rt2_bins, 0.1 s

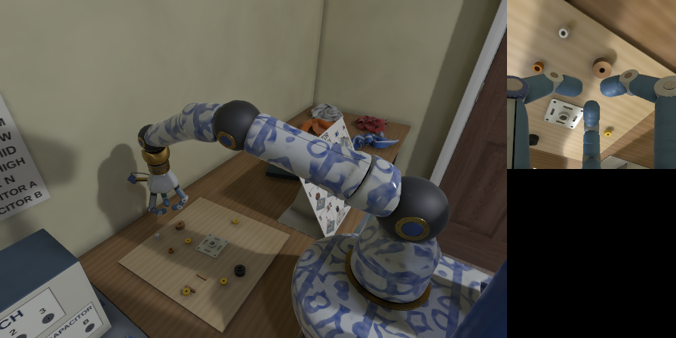R 683 53 102, 0 -1 -100, 6 -100 1, 21, tips 0 -19 132, 16 9 132, -16 9 133. Base. Camera 64 454 681, 49 -69 -53, -82 -58 0

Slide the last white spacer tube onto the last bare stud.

0 130 139 118 128 128 128 217 128 128 128 128 128 128 128 128 128 128 128 128
